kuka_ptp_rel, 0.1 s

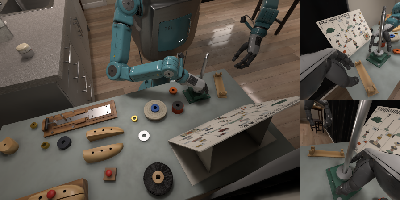R joints 44 31 -38 112 57 -70 28, 488 -59 61, -22 40 -89, 87 50 1, 58, tips 16 -3 124, 16 96 126, 6 44 74. L joints 100 66 -97 119 88 -38 35, 482 162 131, -20 -41 -89, -90 44 0, 33, tips 15 -23 124, 23 -71 125, 7 -71 125. Torso joints 209. Base. Camera 865 -467 661, -56 22 -80, 43 90 -5

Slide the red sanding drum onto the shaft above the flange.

R: PTP_REL {A1 -0.26, A2 2.14, A3 1.82, A4 0.03, A5 1.87, A6 0.02, A7 -0.64}
R: GRIP(45.5)
R: SET_index({index_x 0.4, index_y -2.0, index_z -0.2})
L: GRIP(33.6)
